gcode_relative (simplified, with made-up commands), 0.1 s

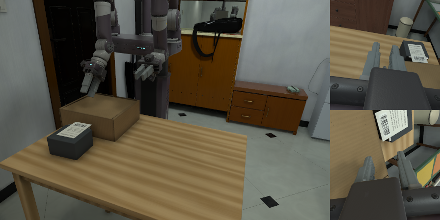R 505 -3 183, 63 0 -78, 78 1 63, 42. L 431 211 267, 97 1 -25, 0 -100 -1, 20. Base. Camera 1223 620 510, -86 -32 -41, -37 93 4

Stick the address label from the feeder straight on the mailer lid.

T1 G91 G1 X14.3 Y3.2 Z-6.3 A0.3 B1.8 C-0.1 S42.2
T2 G91 G1 X-0.3 Y0.0 Z0.1
